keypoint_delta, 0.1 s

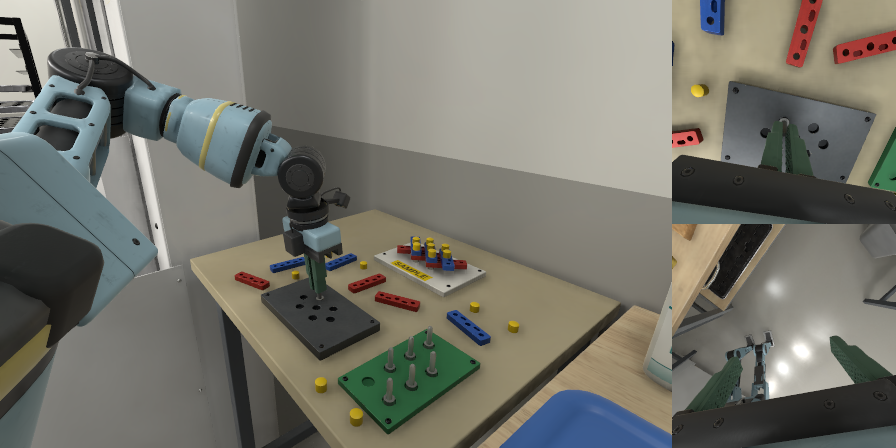R 102 92 -374, 0 100 0, 1 0 -100, 110. L -38 340 586, 8 100 5, 58 0 -81, 6. Base. Camera 388, -1 36 93, 100 2 0

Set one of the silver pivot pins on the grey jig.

R500500500 L500500500507500491494500509
